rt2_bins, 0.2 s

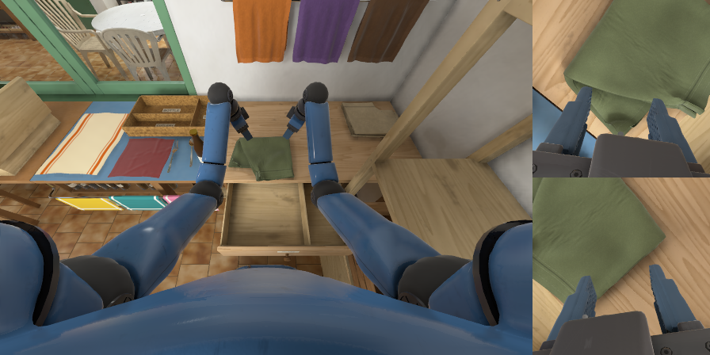R 688 -104 981, 28 24 -93, 86 -49 13, 58. L 682 90 980, 26 -25 -93, -87 -48 -12, 60. Base. Head 0 58. Camera 100 0 1539, 53 0 -85, 0 -100 0

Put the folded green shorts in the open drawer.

0 128 128 128 128 128 128 98 128 128 128 128 128 128 92 148 132 128 128 128
